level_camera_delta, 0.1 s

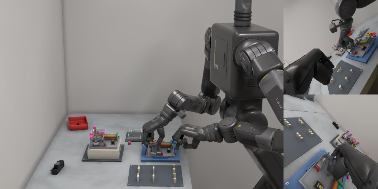R 40 722 1787, -7 100 -2, -97 -7 -25, 0, tips 17 39 106, 19 52 108, 7 45 63, -10 43 56, -22 42 51. L 134 655 1625, -55 82 17, 70 56 -43, 0, tips 21 -44 80, 17 -48 125, 6 -44 74, -10 -40 66, -22 -39 59. Base. Camera 762, 0 27 96, 100 0 0

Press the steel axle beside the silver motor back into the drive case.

R500498499t503521485i505480483m500500500r500500500l500500500 L500500500t500500499i500500500m500500500r500500500l500500500
